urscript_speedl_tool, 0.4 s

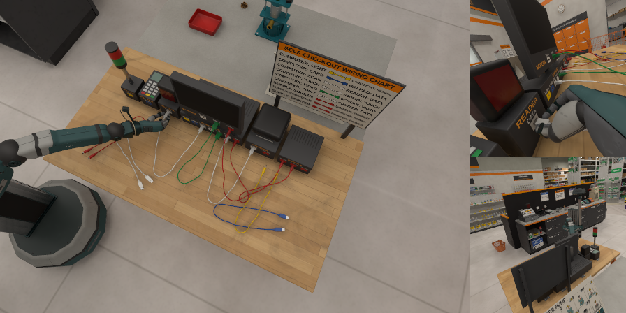R -321 1192 641, 36 49 79, 91 1 -42, 4, tips 17 33 124, 15 61 125, 6 44 64. Base. Camera 2088, 0 94 35, 100 0 0

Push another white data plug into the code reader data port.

speedl(in_tool([-0.010, 0.000, 0.007, 0.00, 0.00, 0.00]), a=5)
rq_move(255)
set_thumb([-0.002, -0.003, 0.000])
set_index([0.000, 0.004, 0.001])
set_middle([0.000, -0.002, 0.006])
set_base([0.000, 0.000, 0.000])
